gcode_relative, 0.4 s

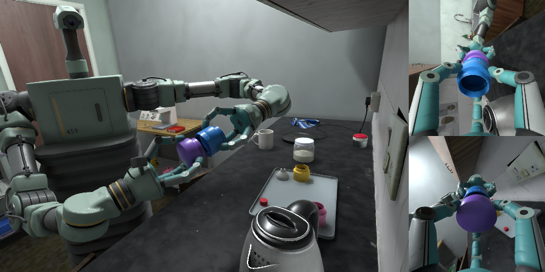R 438 284 269, -29 93 24, 30 33 -90, 63, tips 0 -40 146, 34 20 146, -35 19 146. L 413 359 287, 28 -92 -26, -65 1 -76, 56, tips 0 31 144, 34 -18 146, -34 -17 146. Base. Camera 916 201 469, -92 24 -31, 28 96 -8

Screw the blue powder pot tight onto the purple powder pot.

T1 G91 G1 X-0.1 Y0.1 Z0.0 A0.0 B0.0 C0.0 S48.1
T2 G91 G1 X0.1 Y-1.2 Z-0.7 A0.0 B0.0 C0.0 S41.5
T2 M100 (thumb) 0.0 1.3 1.0
T2 M100 (index) -1.2 -1.3 -0.9
